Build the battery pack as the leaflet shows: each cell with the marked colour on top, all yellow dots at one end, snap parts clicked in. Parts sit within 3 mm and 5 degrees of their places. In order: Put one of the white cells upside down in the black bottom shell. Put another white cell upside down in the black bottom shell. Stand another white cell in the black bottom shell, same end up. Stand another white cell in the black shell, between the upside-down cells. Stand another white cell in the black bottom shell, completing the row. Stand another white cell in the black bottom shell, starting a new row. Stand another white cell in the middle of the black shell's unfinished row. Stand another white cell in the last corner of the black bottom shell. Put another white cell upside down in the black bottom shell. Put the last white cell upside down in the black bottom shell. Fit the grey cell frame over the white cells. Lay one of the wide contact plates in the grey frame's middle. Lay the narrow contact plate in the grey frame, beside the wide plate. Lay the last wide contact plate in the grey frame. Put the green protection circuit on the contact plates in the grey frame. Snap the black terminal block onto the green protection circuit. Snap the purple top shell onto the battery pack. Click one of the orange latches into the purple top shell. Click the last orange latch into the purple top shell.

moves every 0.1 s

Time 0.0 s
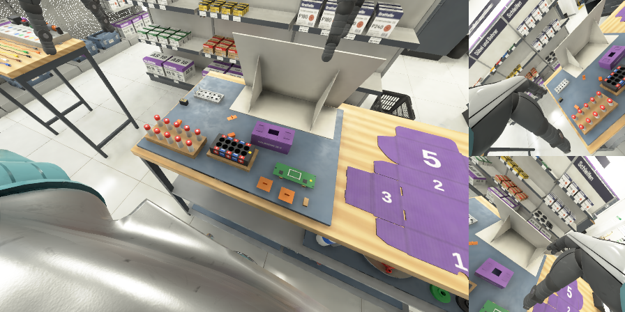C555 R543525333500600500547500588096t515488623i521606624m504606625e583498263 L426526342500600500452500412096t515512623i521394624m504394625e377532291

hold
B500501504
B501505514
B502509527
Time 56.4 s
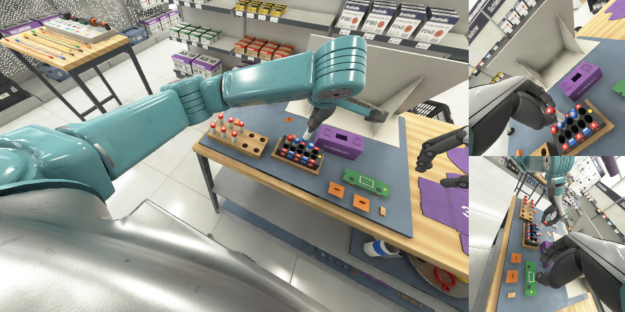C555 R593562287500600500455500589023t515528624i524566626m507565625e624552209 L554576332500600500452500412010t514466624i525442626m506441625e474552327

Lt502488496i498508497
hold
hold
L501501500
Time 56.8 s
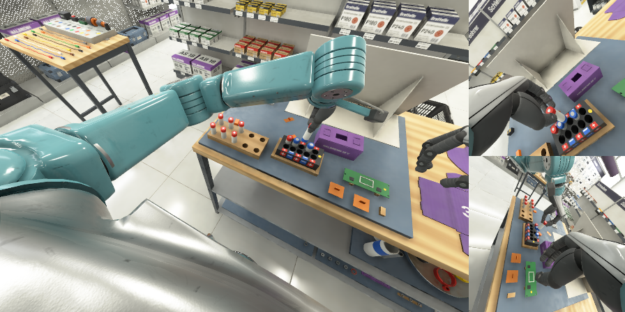C555 R593562287500600500455500589023t515528624i524566626m507565625e624552209 L554576332501600500452500412010t514466624i525442625m506441625e474552327

L502504500e500495502
L502509500e498494503
L500512500e497498502
L500514500
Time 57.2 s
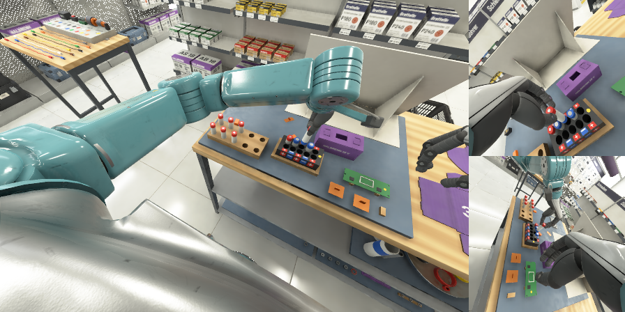C555 R593562287500600500455500589023t515528624i524566626m507565625e624552209 L554580332500600500452500412010t514466624i525442625m506441625e473551327

L500514500
L500509500
L500504500
L500503500
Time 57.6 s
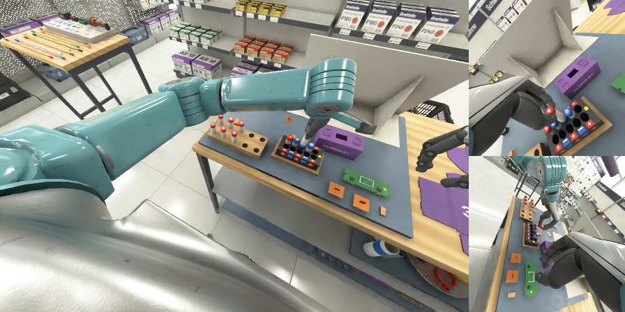C555 R593562287500600500455500589023t515528624i524566626m507565625e624552209 L554583332501600500452500412010t514466624i525442625m506441625e473553327

L500503500
L500504500
L500503500
L500502500
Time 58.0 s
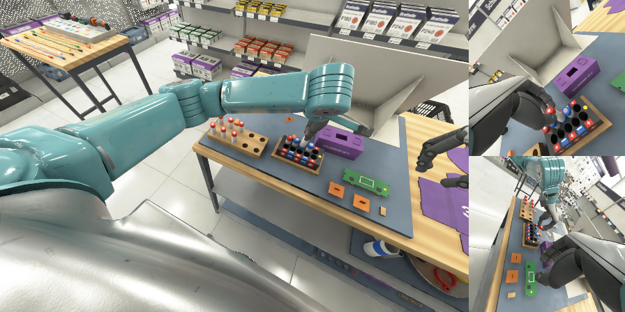C555 R593562287500600500455500589023t515528624i524566626m507565625e624552209 L554585332500600500452500412010t514466624i525442625m506441625e472554327

hold
hold
hold
L498508499501499497500
L496517499502500495500
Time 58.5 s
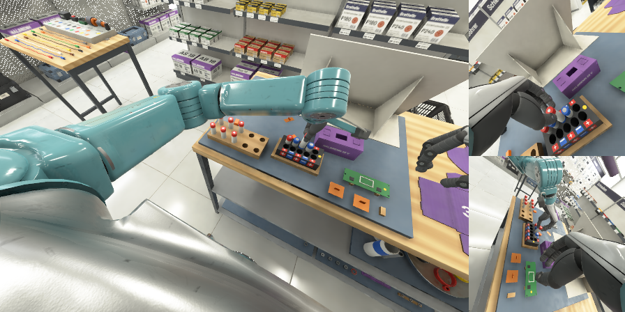C555 R593562287500600500455500589023t515528624i524566626m507565625e624552210 L554586332502600500452501412010t514466624i525442625m506441625e472555327

L496522499501500496500
L499520500
L500512500
Lt503488497i497508497m500505498
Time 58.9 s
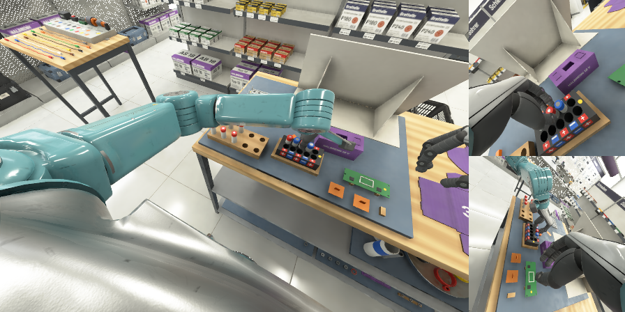C555 R593562287500600500455500589023t515528624i524566626m507565625e624552209 L553594332506600501453504412010t514466624i525442625m506441625e468560326

hold
L500500500
hold
Lt501493498i499504498m500502499
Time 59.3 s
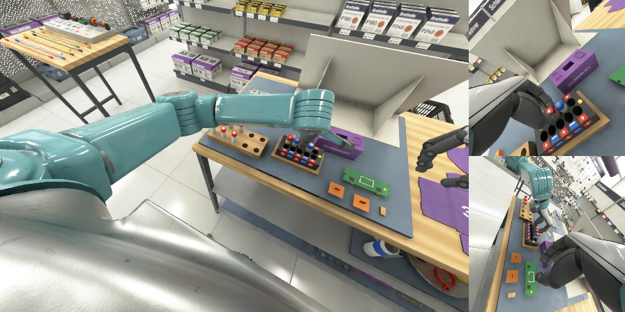C555 R593562287500600500455500589023t515528624i524566626m507565625e624552209 L553594332506600501453504412010t515467625i523442625m506441625e468560326

Lt499500500i501500500m500499500
Lt500501500i500499500
Lt500502500i500499500m500498500
L500494500t500502500i499498500m500498500
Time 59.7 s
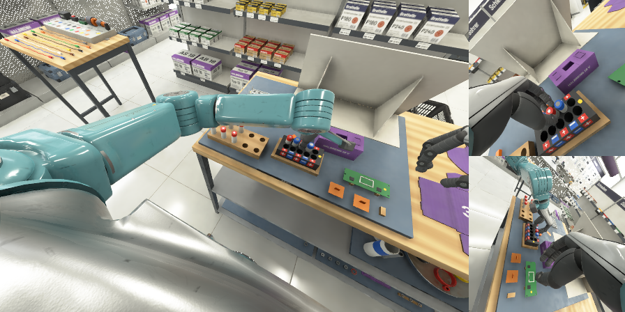C555 R593562287500600500455500589023t515528624i524566626m507565625e624552209 L553593332505600501453504412015t514469625i524440625m506439625e468560326

L499484500t500502500i500497500m500497500
L489480502t500507500i500491500m500492500e492489507
L472483506500500501500t501508500i500490500m500491500e477491510
L458491509i500492500e463496511
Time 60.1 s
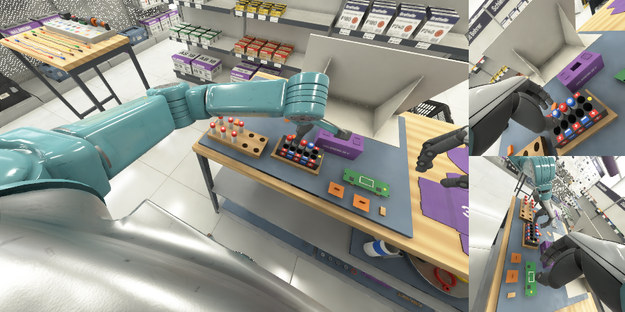C555 R593562287500600500455500589023t515528624i524566626m507565625e624552210 L546586333505600502453504412030t515476625i523431625m506431625e464557329

L451499510500500502500e454500508
L449504510499500502500e451501505
L449504511499500502500
L449505510499500502500
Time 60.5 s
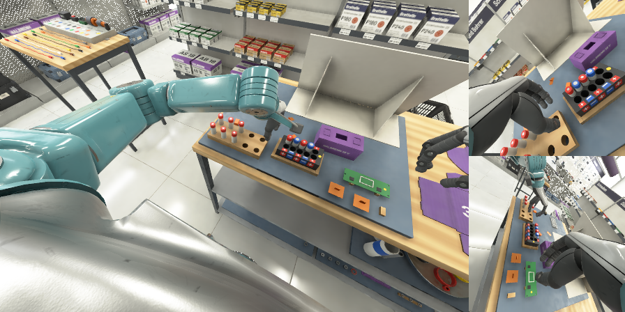C555 R593562287500600500455500589023t515528624i524566626m507565625e624552209 L525587338503600501452502412034t515478625i524429626m506429625e444557331

L449504511
L450506510499500502500
L451507510
L461511508500500502500
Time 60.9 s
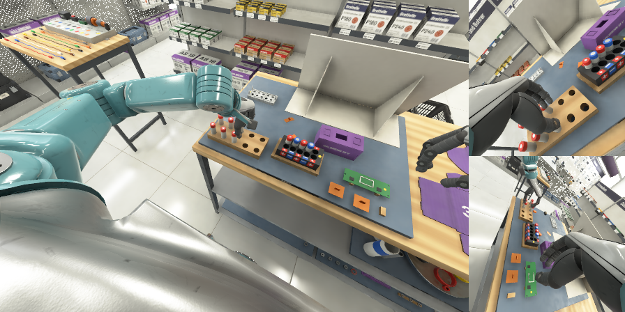C555 R593562287500600500455500589023t515528624i524566626m507565625e624552209 L504590342501600500452501412034t515478625i524429626m506429625e422555327

L475516505e473496490
L488515503
hold
hold
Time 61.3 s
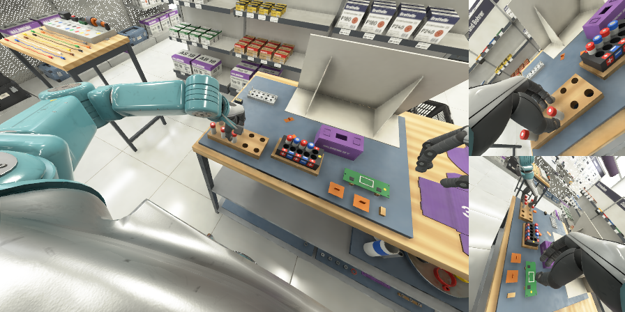C555 R593562287500600500455500589023t515528624i524566626m507565625e624552209 L499595343500600501452501412034t515478625i524429626m506429625e414555324

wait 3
Lt500493500i500505500m501505500
hold
Lt500493500i500506500m500505500
Lt500494500i500506500m500505500
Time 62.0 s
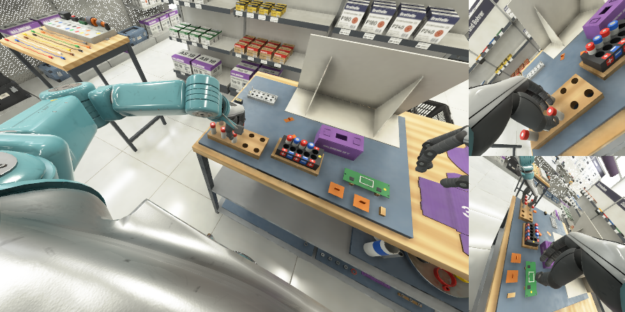C555 R593562287500600500455500589023t515528624i524566626m507565625e624552209 L499595343500600501452501412023t515471625i524434626m507434625e414555324

Lt500495500i500506500m500505500
Lt500495500i500506500m500505500
Lt500495500i500506500m500505500
Lt500500499i500501500m500505500
